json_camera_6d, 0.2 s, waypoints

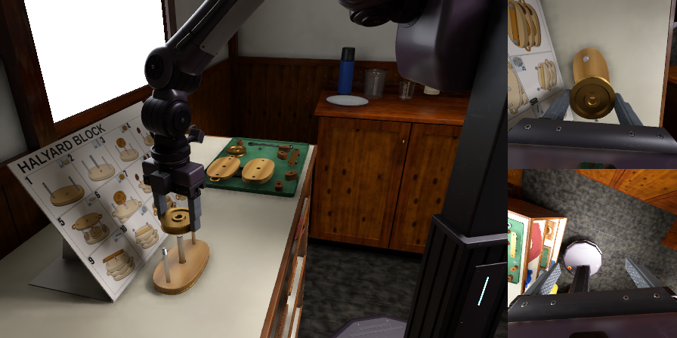R 559 -422 1201, 0 91 42, 98 -8 16, 110. L -147 97 715, 1 90 43, 88 20 -44, 70. Base. Camera 1371, 0 -91 -42
{"right": {"position": [0.559, -0.422, 1.201], "rotation": [-0.179, -0.416, 0.892, 0.984, -0.079, 0.161], "gripper": 0.110}, "left": {"position": [-0.147, 0.097, 0.715], "rotation": [0.483, -0.381, 0.789, 0.876, 0.203, -0.438], "gripper": 0.070}, "base": [0.000, 0.000, 0.000]}

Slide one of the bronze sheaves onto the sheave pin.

{"right": {"position": [0.559, -0.422, 1.202], "rotation": [-0.179, -0.416, 0.892, 0.984, -0.078, 0.161], "gripper": 0.110}, "left": {"position": [-0.148, 0.103, 0.715], "rotation": [0.482, -0.378, 0.791, 0.876, 0.205, -0.436], "gripper": 0.060}, "base": [0.000, 0.000, 0.000]}
